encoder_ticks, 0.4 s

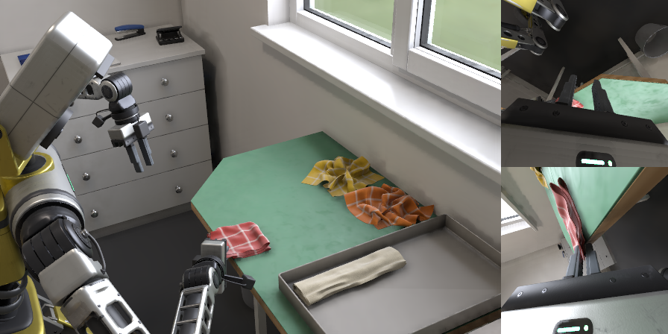R joints 24 53 -56 125 -146 23 105, 407 -48 8, 54 75 -38, -22 -31 -93, 8. L joints 108 80 -93 136 103 -83 2, 319 238 132, 13 -22 -97, 82 57 -2, 30. Torso joints 297. Base. Camera 26 -1078 875, 35 79 -50, 90 -44 -5
2324,2646,1406,3468,385,2314,3244,8,3275,2954,986,3592,3223,1105,2067,30,297,0,0,2048

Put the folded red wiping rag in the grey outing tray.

2322,2652,1408,3472,389,2306,3244,9,3275,2954,986,3592,3223,1105,2067,30,297,0,0,2048
